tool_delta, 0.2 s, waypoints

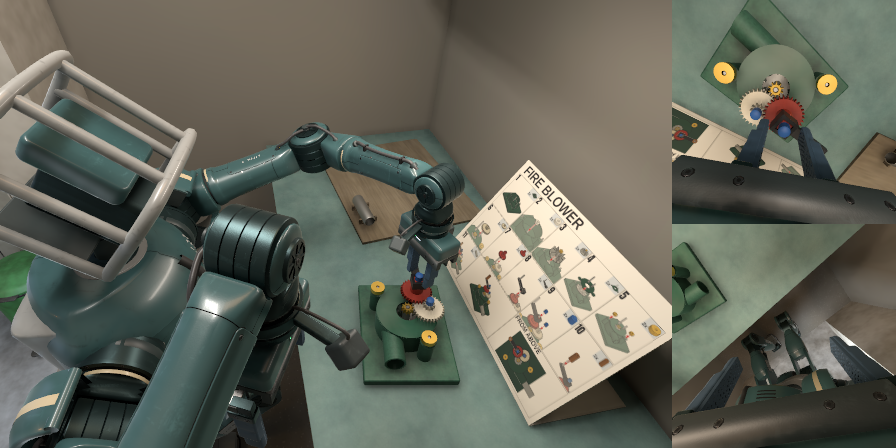R -62 430 219, -1 100 0, -26 0 -96, 110. L 166 590 520, 0 100 1, -49 0 87, 38. Base. Camera 733, 0 67 75, 100 -1 0

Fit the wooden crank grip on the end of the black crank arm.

L500501482 B500500500
